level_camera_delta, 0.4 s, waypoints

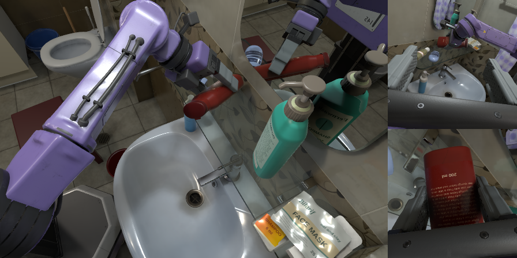R 63 405 367, 68 73 2, 72 -66 -22, 66. L -372 219 560, 93 7 -37, -36 -10 -93, 94. Camera 1635, 1 84 54, 100 -1 0

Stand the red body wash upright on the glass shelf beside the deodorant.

R499492505445432492490 L500500500500500500500
